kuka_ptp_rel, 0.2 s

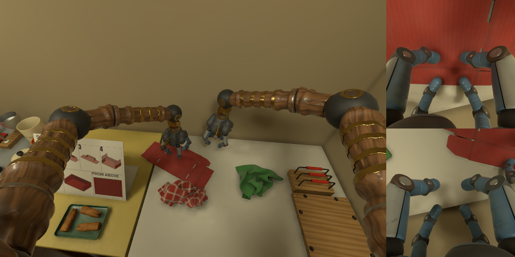R joints 23 87 -114 77 94 -62 23, 767 -68 110, 2 8 -100, 85 52 6, 62, tips 0 -41 179, 41 0 179, 0 40 179, -40 0 179. L joints 28 76 -112 75 82 -67 -18, 746 150 19, -2 1 -100, -37 93 1, 60, tips 0 38 178, 39 -2 178, -1 -41 177, -40 -1 177. Torso joints 479. Base. Camera 115 6 865, 69 5 -72, 8 -100 0

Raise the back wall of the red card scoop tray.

R: PTP_REL {A1 0.00, A2 0.04, A3 0.00, A4 0.07, A5 -0.02, A6 0.00, A7 0.08}
R: GRIP(62.3)
L: PTP_REL {A1 0.06, A2 0.02, A3 -0.01, A4 0.10, A5 -0.02, A6 0.01, A7 0.03}
L: GRIP(40.2)
L: SET_thumb({thumb_x 0.0, thumb_y -6.2, thumb_z -2.4})
L: SET_index({index_x -9.3, index_y 0.1, index_z -4.2})
L: SET_middle({middle_x 0.7, middle_y 8.7, middle_z -3.8})
L: SET_ring({ring_x 9.7, ring_y -0.3, ring_z -3.9})
SET_base({forward 0.0, left 0.1, turn_left 0.06})
